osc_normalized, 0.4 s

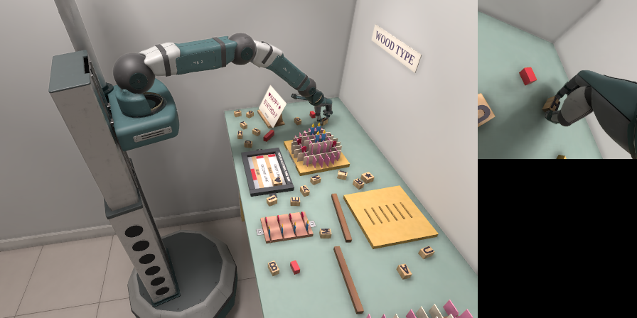R 807 50 27, 8 -15 -99, 96 26 4, 15, tips 15 26 124, 16 67 125, 6 44 70. Base. Camera 36 -879 824, 26 71 -66, 92 -39 -5

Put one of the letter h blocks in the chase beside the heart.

[-0.016, -0.021, 0.236, 0.000, 0.000, 0.000, 0.99, 0.000, 0.000, 0.000, 0.000, 0.000, 0.000, 0.001, 0.001, -0.023, 0.000, 0.000, 0.000]
